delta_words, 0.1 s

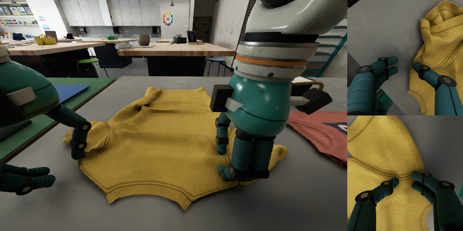R 94 181 127, 0 100 -1, -1 -1 -100, 24, tips 0 -21 145, 12 20 146, -12 20 146. L -181 167 108, 0 100 0, 54 0 84, 28, tips 0 24 145, 12 -22 147, -12 -22 147. Base. Head 0 35. Camera 198, 0 57 82, 100 0 0

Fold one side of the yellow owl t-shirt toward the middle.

R right 1 down 2 tipaway 0 open 2t500499500i500500500m500500500 L left 2 up 22 away 3 cw 5 open 15t500507499i500493500m500493500 B500500500
